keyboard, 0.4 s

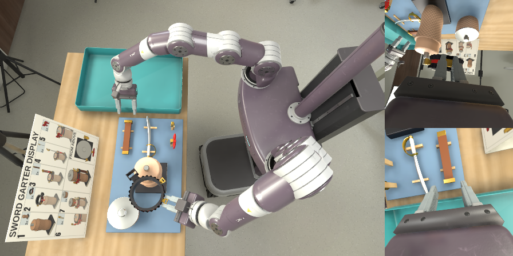R -224 1053 462, -1 85 -52, -100 0 2, 56. L -26 880 61, -69 67 26, -36 -1 -93, 16. Base. Camera 1942, 6 94 34, 100 -6 0

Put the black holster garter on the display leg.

L> a17 r15 w21 e16 x16
